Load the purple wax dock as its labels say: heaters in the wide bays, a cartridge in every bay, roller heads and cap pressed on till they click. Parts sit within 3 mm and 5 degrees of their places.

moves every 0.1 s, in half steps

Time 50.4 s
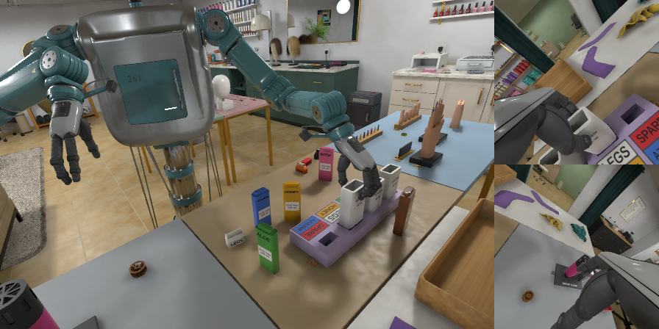C527 R404553374500600500512500401096t515488623i521606624m504606625e331523412 L558594384498600500440499580033t515477624i521430625m504429625e523547473

L499526502
L500528500
L500530500
L500522500
L500514500
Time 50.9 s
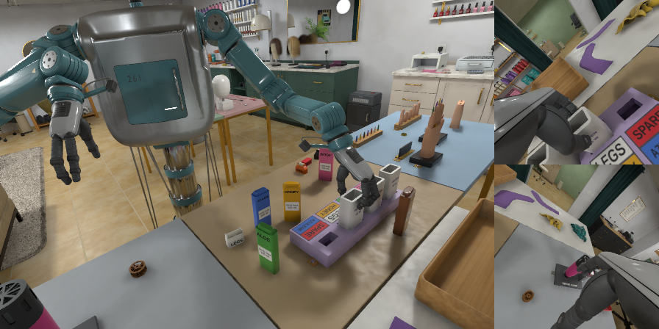C527 R404553374500600500512500401096t515488623i521606624m504606625e331523412 L558600384498600500440499580033t515477624i521430625m504429625e521548473

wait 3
Lt501486497i500508498m500504499
Lt500495500i500503500m500501500
L499500502t500501500i500499500m500499500
L500494500t500501500i500499500m500499500
L502478501t500502500i500498500m500498500
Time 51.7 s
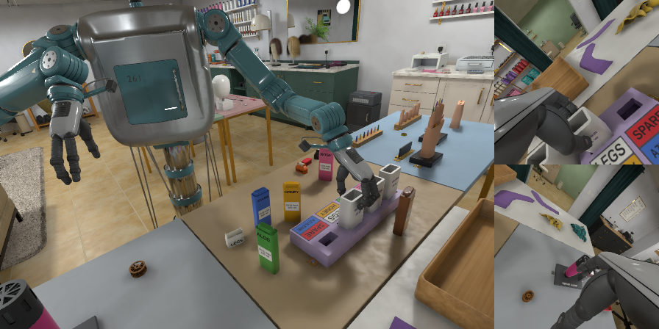C527 R404553374500600500512500401096t515488623i521606624m504606625e331523412 L558600384499600500440499580036t515479625i521428625m504428625e521548473

L499458502t500502500i500498500m500498500
L487440503t500505500i500495500m500495500
L472434506500502500500t500508500i500491500m500491500
L443450513
L415476518500502500500
